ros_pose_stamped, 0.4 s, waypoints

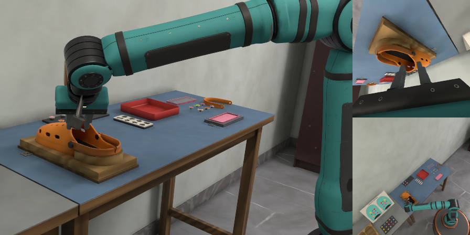R 556 446 131, 58 -27 -77, 43 90 0, 30. Base. Camera -261 946 442, 67 -69 -28, -69 -72 9
pose: {position: {x: 0.5556, y: 0.4461, z: 0.1310}, orientation: {x: 0.206, y: 0.917, z: -0.074, w: 0.332}}
gripper: {position: 0.0299}
base: {forward: 0.0000, left: 0.0000, turn_left: 0.000}

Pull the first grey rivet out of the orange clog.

pose: {position: {x: 0.5698, y: 0.4678, z: 0.1179}, orientation: {x: 0.422, y: 0.833, z: -0.163, w: 0.319}}
base: {forward: 0.0000, left: 0.0001, turn_left: 0.000}
